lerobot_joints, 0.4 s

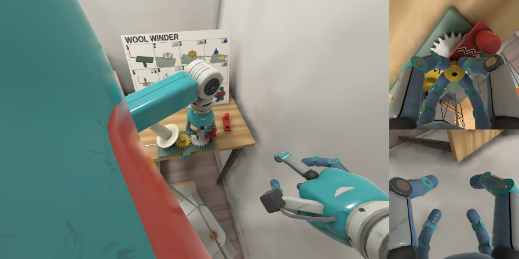R joints -4 2 -45 119 0 -74 43, 316 10 954, 46 46 -76, 88 -12 46, 56, tips 0 -35 123, 34 0 123, 0 34 123, -34 0 123. L joints -8 1 -6 104 1 -97 153, 295 265 817, 0 -1 -100, 86 -51 0, 19, tips 0 16 121, 15 0 121, 0 -16 121, -17 0 121. Torso joints 617. Base. Head 54 54. Camera 119 58 1206, 35 47 -81, 81 -59 0
{"right_j1.pos": -4.5, "right_j2.pos": 2.3, "right_j3.pos": -44.6, "right_j4.pos": 118.7, "right_j5.pos": 0.1, "right_j6.pos": -73.5, "right_j7.pos": 42.8, "right_grip.pos": 44, "right_thumb_x.pos": 0.0, "right_thumb_y.pos": -34.7, "right_thumb_z.pos": 123.1, "right_index_x.pos": 34.4, "right_index_y.pos": 0.0, "right_index_z.pos": 123.3, "right_middle_x.pos": 0.0, "right_middle_y.pos": 34.4, "right_middle_z.pos": 123.3, "right_ring_x.pos": -34.4, "right_ring_y.pos": 0.0, "right_ring_z.pos": 123.3, "left_j1.pos": -7.6, "left_j2.pos": 0.8, "left_j3.pos": -5.6, "left_j4.pos": 103.9, "left_j5.pos": 0.6, "left_j6.pos": -96.6, "left_j7.pos": 152.8, "left_grip.pos": 15, "left_thumb_x.pos": 0.0, "left_thumb_y.pos": 15.9, "left_thumb_z.pos": 121.1, "left_index_x.pos": 15.4, "left_index_y.pos": 0.0, "left_index_z.pos": 120.8, "left_middle_x.pos": 0.0, "left_middle_y.pos": -16.2, "left_middle_z.pos": 121.1, "left_ring_x.pos": -16.8, "left_ring_y.pos": 0.0, "left_ring_z.pos": 121.0, "t1.pos": 616.9, "forward.pos": 0.0, "left.pos": 0.0, "turn_left.pos": 0.0, "pan.pos": 53.7, "tilt.pos": 54.0}

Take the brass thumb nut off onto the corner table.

{"right_j1.pos": -4.5, "right_j2.pos": 2.3, "right_j3.pos": -44.8, "right_j4.pos": 118.8, "right_j5.pos": 0.0, "right_j6.pos": -73.6, "right_j7.pos": 42.9, "right_grip.pos": 45, "right_thumb_x.pos": 0.0, "right_thumb_y.pos": -34.5, "right_thumb_z.pos": 123.1, "right_index_x.pos": 34.7, "right_index_y.pos": 0.0, "right_index_z.pos": 123.4, "right_middle_x.pos": 0.0, "right_middle_y.pos": 34.7, "right_middle_z.pos": 123.4, "right_ring_x.pos": -34.7, "right_ring_y.pos": 0.0, "right_ring_z.pos": 123.4, "left_j1.pos": -8.3, "left_j2.pos": -8.4, "left_j3.pos": 2.3, "left_j4.pos": 104.7, "left_j5.pos": -8.1, "left_j6.pos": -96.5, "left_j7.pos": 164.4, "left_grip.pos": 3, "left_thumb_x.pos": 0.0, "left_thumb_y.pos": -15.5, "left_thumb_z.pos": 95.1, "left_index_x.pos": -25.9, "left_index_y.pos": -1.0, "left_index_z.pos": 78.0, "left_middle_x.pos": 0.0, "left_middle_y.pos": 26.0, "left_middle_z.pos": 78.3, "left_ring_x.pos": 25.0, "left_ring_y.pos": -0.5, "left_ring_z.pos": 78.5, "t1.pos": 616.5, "forward.pos": 0.0, "left.pos": 0.0, "turn_left.pos": 0.0, "pan.pos": 53.7, "tilt.pos": 54.0}
